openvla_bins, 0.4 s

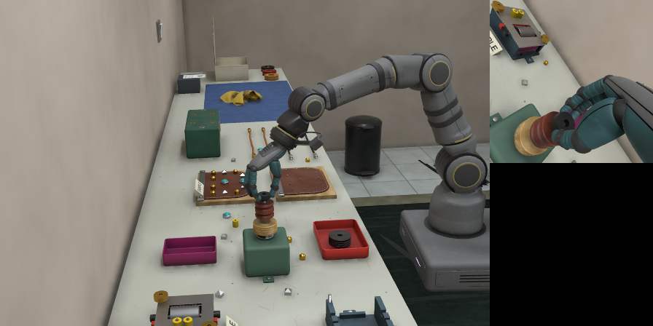R 42 68 1254, 4 93 36, -95 14 -27, 20, tips 13 22 104, 20 54 105, 6 55 105. Base. Camera 691, -4 -93 -35

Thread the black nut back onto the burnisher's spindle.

128 128 129 130 178 147 15 128 128 128 128 128 128 128 128 128 128 128 128
